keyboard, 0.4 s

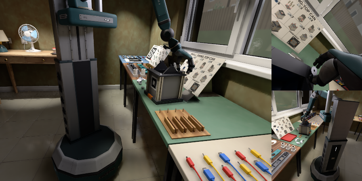R 300 191 844, 6 99 -13, 100 -6 0, 33, tips 17 23 124, 24 71 125, 7 71 125. Base. Camera 1095, 2 36 93, 100 -5 0

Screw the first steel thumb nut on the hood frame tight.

> w1 k10 q12 j1 x13 thumb -1 7 0 index 0 -5 0 middle 0 -5 0
